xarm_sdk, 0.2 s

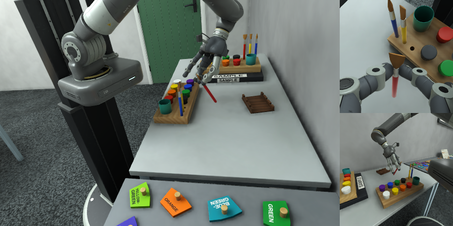R 350 306 157, -13 -58 -80, -91 39 -13, 6, tips 0 -16 175, 30 94 176, 0 13 178, -30 95 177. Base. Camera 827 -374 530, -61 59 -53, 75 65 -14
arm.set_servo_cartesian([350.2, 306.3, 156.6, -170.7, -35.7, -118.5])
arm.set_gripper_position(33)
arm.move_thumb(0.0, -16.4, 175.4)
arm.move_index(30.3, 94.4, 176.2)
arm.move_middle(0.0, 12.8, 177.5)
arm.move_ring(-30.3, 94.6, 176.6)
base.move(0.0, 0.0, 0.0)

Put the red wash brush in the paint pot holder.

arm.set_servo_cartesian([332.4, 290.1, 166.5, -172.0, -44.9, -115.6])
arm.set_gripper_position(0)
arm.move_thumb(0.0, -9.7, 173.1)
arm.move_index(30.3, 94.5, 176.1)
arm.move_middle(0.0, 2.9, 173.0)
arm.move_ring(-30.3, 94.2, 176.8)
